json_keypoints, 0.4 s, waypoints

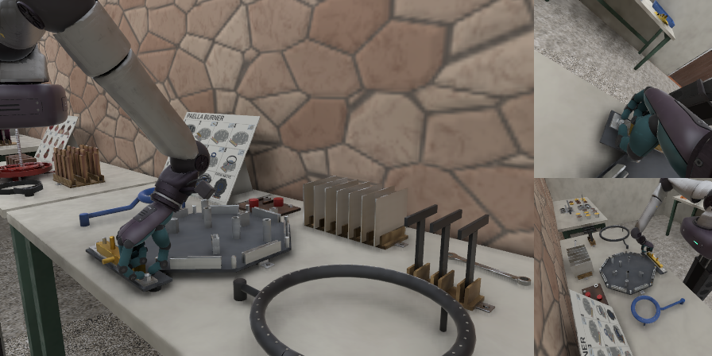R 254 -265 843, -1 0 -100, -97 -24 1, 2, tips 15 33 107, 18 57 109, 6 44 68, -10 41 61, -22 40 55. Base. Camera 157 -1024 1189, 41 89 -22, 91 -42 -2
{"arm": {"points": [254.2, -264.8, 962.6, 264.2, -262.2, 842.6, 242.8, -267.5, 842.7], "thumb": [15.2, 33.3, 106.9], "index": [18.3, 57.1, 108.5], "middle": [6.4, 43.8, 68.4], "ring": [-9.8, 41.1, 60.8], "little": [-21.6, 40.0, 55.2]}, "base": [0.0, 0.0, 0.000]}

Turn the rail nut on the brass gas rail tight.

{"arm": {"points": [255.1, -264.7, 961.2, 264.3, -264.4, 841.1, 244.3, -265.0, 841.3], "thumb": [20.1, 45.3, 99.9], "index": [21.4, 43.8, 101.5], "middle": [6.3, 43.8, 66.9], "ring": [-9.8, 42.1, 59.3], "little": [-20.8, 41.1, 53.4]}}
